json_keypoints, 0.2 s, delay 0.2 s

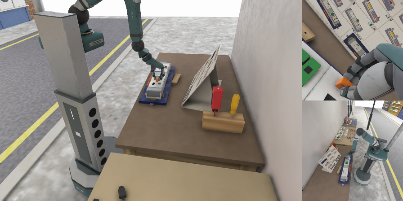R 220 -423 114, -3 1 -100, 35 -94 -1, 10, tips 15 33 125, 24 59 126, 7 59 126. Base. Camera -770 -1018 688, 70 46 -54, 53 -85 -3
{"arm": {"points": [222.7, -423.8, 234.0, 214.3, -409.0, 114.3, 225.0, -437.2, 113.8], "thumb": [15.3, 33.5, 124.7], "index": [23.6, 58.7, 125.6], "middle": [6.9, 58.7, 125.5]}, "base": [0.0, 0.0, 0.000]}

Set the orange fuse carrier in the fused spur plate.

{"arm": {"points": [211.3, -402.1, 224.9, 204.1, -391.5, 105.2, 211.1, -410.2, 104.8], "thumb": [16.2, 41.0, 122.6], "index": [23.0, 54.8, 124.5], "middle": [6.6, 55.1, 124.2]}}
